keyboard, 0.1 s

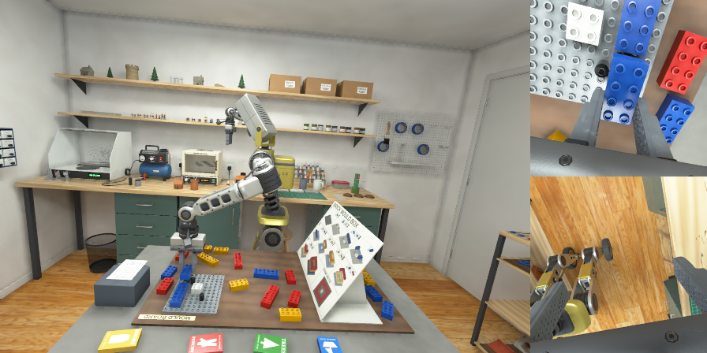R -245 96 1684, 0 100 0, 2 0 100, 110. L -239 496 785, 0 100 0, -100 0 -3, 30. Base. Camera 1379, 1 18 98, 100 -7 0

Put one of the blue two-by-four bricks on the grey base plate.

L> a1 f1 q1 x30
